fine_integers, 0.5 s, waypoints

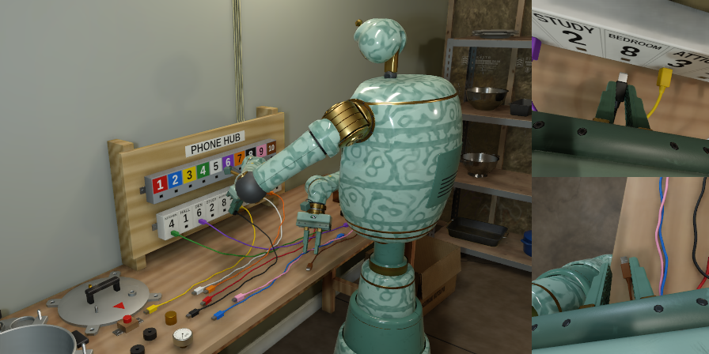R 201 161 71, -20 47 -86, 92 38 0, 26. L 535 177 137, 50 0 -86, 1 -100 1, 14. Base. Camera -653 1362 818, 62 -72 -32, -76 -65 -2
20101,16089,7051,-14784,-22150,-4023,2629,53523,17685,13680,30288,119,8208,1416,0,0,0

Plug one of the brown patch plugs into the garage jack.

20496,15602,5229,-14861,-22111,-4067,2629,54568,17701,13659,30288,118,8206,15,10,-3,-1
